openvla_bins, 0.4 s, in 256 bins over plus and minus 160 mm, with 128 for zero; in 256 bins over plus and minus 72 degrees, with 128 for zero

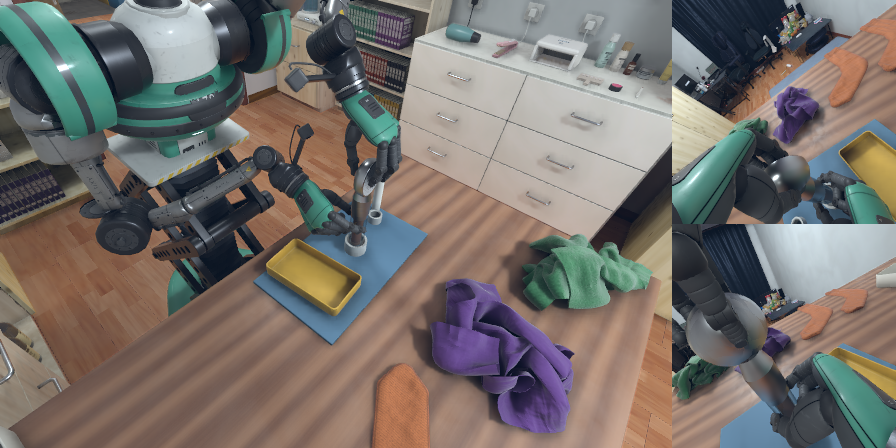R 46 -5 705, 83 32 46, 12 70 -70, 13, tips 14 28 123, 16 68 126, 6 45 63, -10 43 56, -22 42 51. L 54 -91 616, -5 71 71, -79 -47 41, 24, tips 18 -25 124, 23 -65 126, 5 -65 125, -12 -64 122, -28 -60 109. Base. Camera 579, 4 -71 -71

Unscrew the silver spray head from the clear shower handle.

128 127 129 127 144 144 0 128 128 128 128 129 129 128 128 128 128 128 128 128 128 128 130 126 129 132 70 70 26 127 128 128 128 128 128 128 128 128 128 128 128 128 128 128 128 128 128
